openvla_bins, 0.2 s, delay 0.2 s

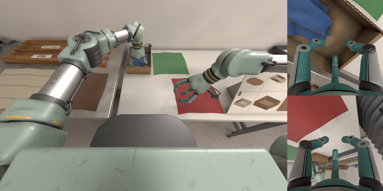R 192 -4 498, -42 43 80, -81 23 -55, 40, tips 0 -28 147, 25 14 147, -24 14 147. L -37 -228 701, 0 42 91, 86 46 -21, 56, tips 0 36 147, 31 -18 147, -31 -18 147. Base. Head 0 57. Camera 1317, 0 -54 -84

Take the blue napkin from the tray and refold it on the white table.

128 128 128 128 128 128 73 128 128 128 128 128 128 128 128 128 128 134 123 127 128 128 100 128 128 128 128 128 128 128 128 128 128 128 128 128 128
